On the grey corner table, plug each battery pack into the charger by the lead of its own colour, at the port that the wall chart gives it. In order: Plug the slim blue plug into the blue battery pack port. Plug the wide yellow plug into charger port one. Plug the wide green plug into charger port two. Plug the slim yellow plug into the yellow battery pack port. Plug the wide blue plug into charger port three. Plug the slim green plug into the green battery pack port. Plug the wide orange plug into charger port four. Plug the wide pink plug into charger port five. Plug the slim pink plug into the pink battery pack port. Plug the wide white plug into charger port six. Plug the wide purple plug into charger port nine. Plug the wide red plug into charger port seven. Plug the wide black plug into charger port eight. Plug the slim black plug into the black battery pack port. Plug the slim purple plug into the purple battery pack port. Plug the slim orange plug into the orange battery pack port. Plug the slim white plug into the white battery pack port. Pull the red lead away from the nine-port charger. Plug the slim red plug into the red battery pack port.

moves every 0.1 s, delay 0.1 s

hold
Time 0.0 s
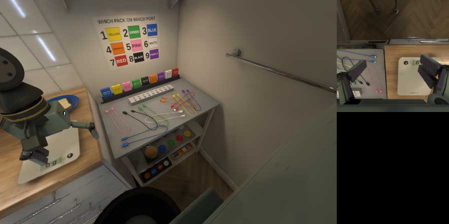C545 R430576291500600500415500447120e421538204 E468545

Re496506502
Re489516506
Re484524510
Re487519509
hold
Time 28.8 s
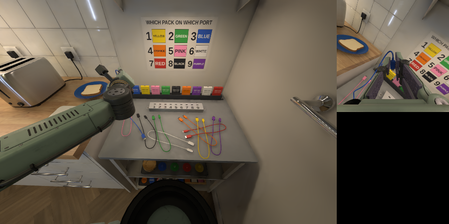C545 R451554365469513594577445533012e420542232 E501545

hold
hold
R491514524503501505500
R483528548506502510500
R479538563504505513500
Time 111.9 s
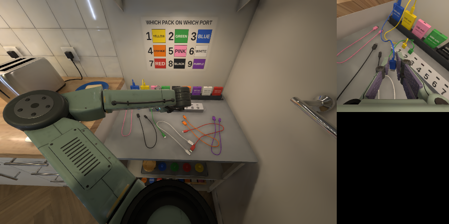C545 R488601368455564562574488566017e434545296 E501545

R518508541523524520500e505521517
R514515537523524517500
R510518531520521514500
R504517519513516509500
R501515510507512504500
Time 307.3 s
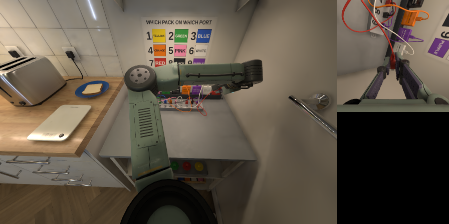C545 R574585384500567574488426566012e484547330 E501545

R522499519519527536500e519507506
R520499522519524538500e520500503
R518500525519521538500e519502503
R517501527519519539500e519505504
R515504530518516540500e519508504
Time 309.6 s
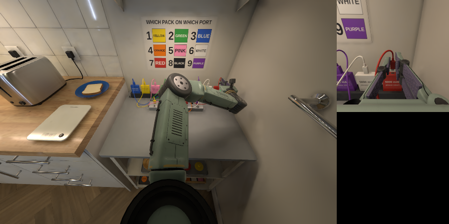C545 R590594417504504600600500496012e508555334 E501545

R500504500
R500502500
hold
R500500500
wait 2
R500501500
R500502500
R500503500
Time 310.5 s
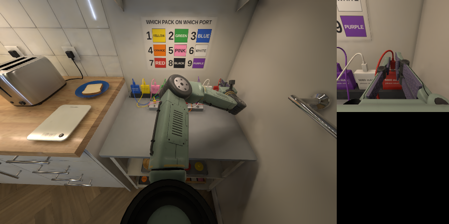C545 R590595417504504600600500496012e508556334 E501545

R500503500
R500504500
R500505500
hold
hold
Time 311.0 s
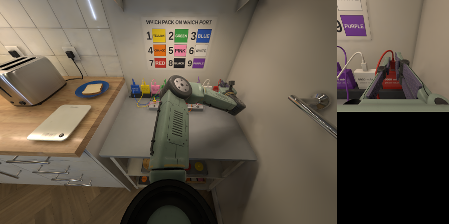C545 R590596417504503600600500496012e509557334 E501545

hold
R499502500
R499500500
R499499500
hold
R500501500
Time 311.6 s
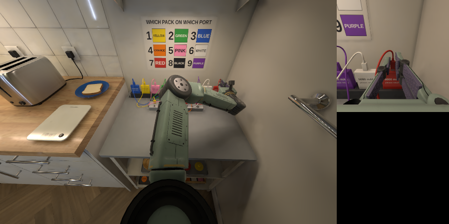C545 R590596417504504600600500496012e508556334 E501545

R500502500
R500504500
R499505500
R499506500
hold
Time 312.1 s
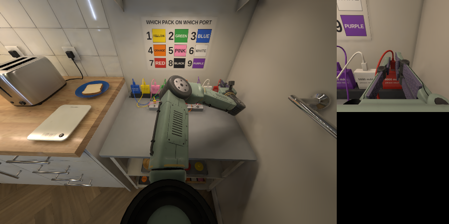C545 R590596417504503600600499496012e508557334 E501545

R500505500
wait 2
R500507500
R499509500
R499511500
R500513500
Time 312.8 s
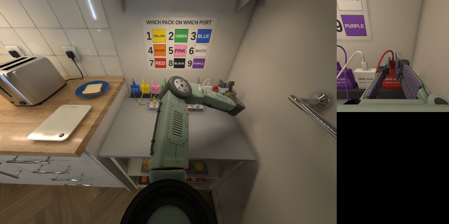C545 R590597417504502600600499496012e509558335 E501545

R500514500
R500515500
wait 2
R500512500497500501500
R500510500
R500506500
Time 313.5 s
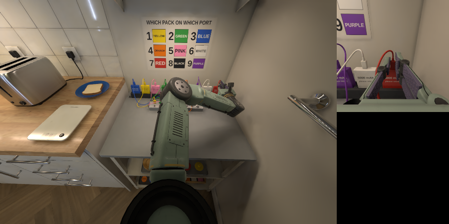C545 R590598417503501600600499497012e509559335 E501545

R500502500
R500500500
R500499500
hold
hold
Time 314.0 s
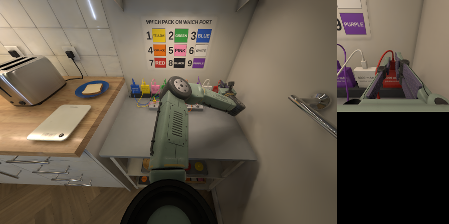C545 R590597417504504600600500496012e508558334 E501545

hold
R500500500
R500501500500500500510
R500501500500500500505
hold
R500501500
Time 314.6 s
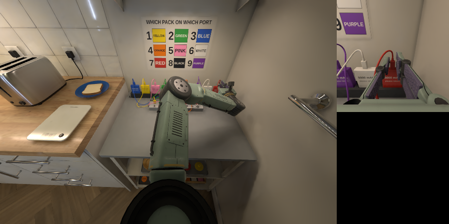C545 R590598417504504600600500496017e508558334 E501545

hold
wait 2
R499499495
R499498489e501494499
R499494479
R500490470500500500528
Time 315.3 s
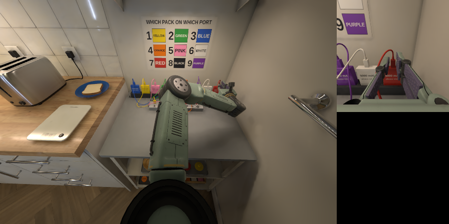C545 R590597414504504600600500496017e508557334 E501545

R499482462
R499475457e491485496
R499469454e489489497
R499469455
R498476461
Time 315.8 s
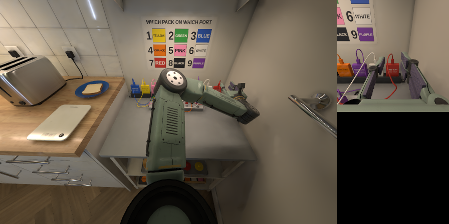C545 R589586393504504600600500496045e503550332 E501545

R499484468
R500492478
R500496486
R500499493
R500500498
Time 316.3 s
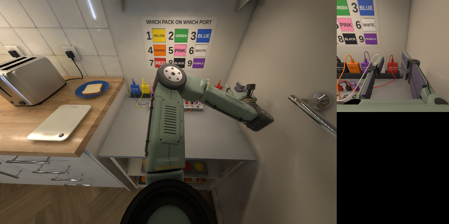C545 R589580380504504600600500496045e503546331 E501545

hold
R500500500
hold
hold
hold
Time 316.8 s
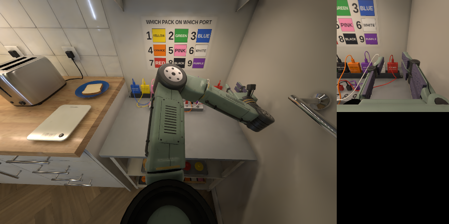C545 R589580380503504600600500497045e503546331 E501545

hold
hold
hold
hold
hold
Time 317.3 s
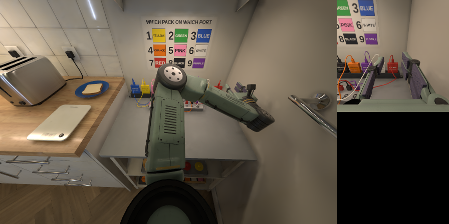C545 R589580380503504600600500497045e503546331 E501545

done
